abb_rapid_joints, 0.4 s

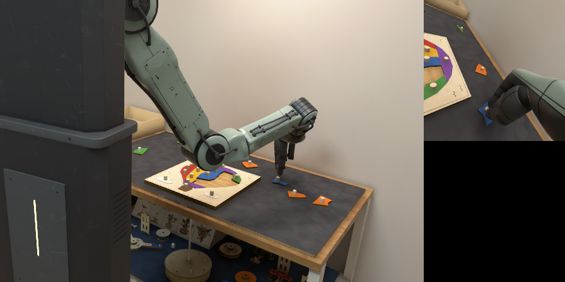R joints 36 28 80 30 -86 -53, 642 -265 65, 0 0 -100, 94 35 0, 8, tips 20 37 149, 21 75 150, 8 53 89, -13 48 79. Torso joints 613. Base. Camera -655 -477 579, 89 32 -32, 36 -93 8
MoveAbsJ [35.7,27.9,80.1,30.1,-86.1,-52.6], vmax, fine, tool0;
g_MoveTo 7.8;
Set_thumb [19.8,36.9,149.1];
Set_index [20.8,75.1,150.2];
Set_middle [8.0,52.6,89.2];
Set_ring [-13.1,48.3,79.4];
Set_torso [612.7];
Set_base [0.0,0.0,0.0];

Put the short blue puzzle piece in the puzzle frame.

MoveAbsJ [35.7,27.5,77.9,30.2,-83.9,-53.8], vmax, fine, tool0;
g_MoveTo 8.0;
Set_thumb [19.9,37.0,149.1];
Set_index [20.5,75.0,150.2];
Set_middle [8.0,52.5,89.2];
Set_ring [-13.2,48.3,79.5];
